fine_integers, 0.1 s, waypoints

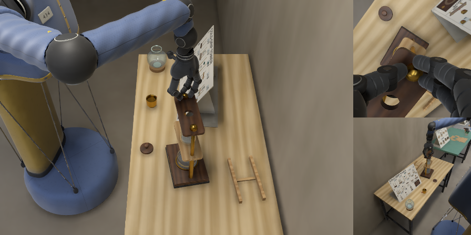R 715 -160 357, -1 0 -100, 60 80 0, 11, tips 0 -18 176, 15 10 176, -15 20 179. Base. Camera 924 -1182 1421, -15 64 -75, 97 23 1
71531,-16003,35747,-9907,-29720,-22,1078,0,-1817,17581,1517,991,17644,-1517,2031,17899,0,0,0

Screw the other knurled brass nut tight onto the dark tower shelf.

71706,-16189,35686,-9997,-29692,-27,2137,0,-2415,17626,1517,1731,17704,-1517,2636,17934,6,-61,-2
